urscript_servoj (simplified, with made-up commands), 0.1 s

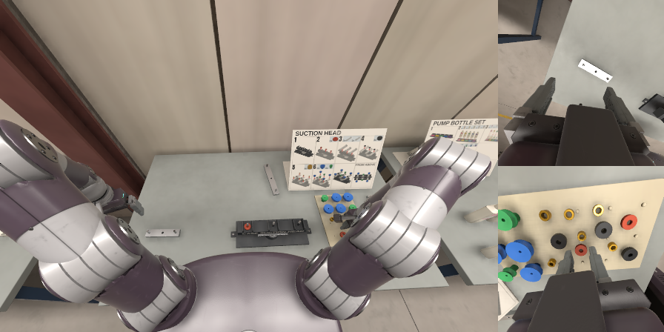R joints 50 24 37 111 0 8 35, 248 -413 44, 0 0 -100, -100 -9 0, 32. L joints 44 17 8 121 0 35 -27, 297 412 190, 0 -1 -100, 30 -96 1, 94. Torso joints 765. Base. Camera 17 -4 785, 63 -3 -78, -5 -100 0
right: servoj([0.8738, 0.4159, 0.6442, 1.9371, -0.0016, 0.1465, 0.6063])
right: rq_move(168)
left: servoj([0.7601, 0.3040, 0.1385, 2.1059, 0.0064, 0.6024, -0.4660])
left: rq_move(0)
set_torso([0.765])
set_base([0.000, 0.000, 0.0000])

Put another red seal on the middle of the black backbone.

right: servoj([0.8698, 0.4465, 0.6614, 1.9201, -0.0046, 0.1154, 0.6136])
set_base([0.000, 0.000, 0.0002])
